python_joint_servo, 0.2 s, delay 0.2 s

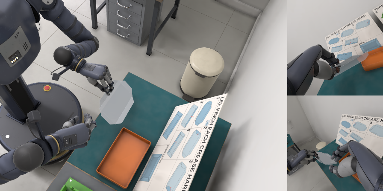R joints 59 44 -24 101 102 -81 33, 504 -139 269, -34 66 -67, 87 50 5, 15, tips 15 32 125, 24 62 125, 6 62 125, -10 40 66, -21 39 59. L joints 28 16 -53 138 -31 -94 56, 485 56 135, 66 -8 -74, -75 -15 -65, 0, tips 15 -41 123, 25 -50 125, 6 -51 125, -10 -41 57, -22 -41 52. Torso joints 585. Base. Camera 776 -399 1091, -14 46 -87, 89 45 9
right.servo_j([1.025, 0.766, -0.427, 1.764, 1.780, -1.416, 0.571])
right.gripper.move(0.015)
right.move_thumb(0.015, 0.032, 0.125)
right.move_index(0.024, 0.062, 0.125)
right.move_middle(0.006, 0.062, 0.125)
right.move_ring(-0.010, 0.040, 0.066)
right.move_little(-0.021, 0.039, 0.059)
left.servo_j([0.492, 0.286, -0.919, 2.405, -0.539, -1.635, 0.972])
left.gripper.move(0.000)
left.move_thumb(0.015, -0.041, 0.123)
left.move_index(0.025, -0.050, 0.125)
left.move_middle(0.006, -0.051, 0.125)
left.move_ring(-0.010, -0.041, 0.057)
left.move_little(-0.022, -0.041, 0.052)
torso.move(0.585)
base.move(0.000, 0.000, 0.000)

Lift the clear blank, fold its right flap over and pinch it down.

right.servo_j([1.025, 0.744, -0.446, 1.782, 1.753, -1.396, 0.595])
right.move_index(0.023, 0.062, 0.125)
right.move_ring(-0.010, 0.040, 0.067)
left.servo_j([0.607, 0.267, -0.598, 2.390, 0.031, -1.602, 0.884])
left.move_thumb(0.020, -0.076, 0.102)
left.move_index(0.018, -0.033, 0.115)
left.move_middle(0.004, -0.031, 0.113)
left.move_ring(-0.010, -0.042, 0.057)
left.move_little(-0.021, -0.041, 0.052)
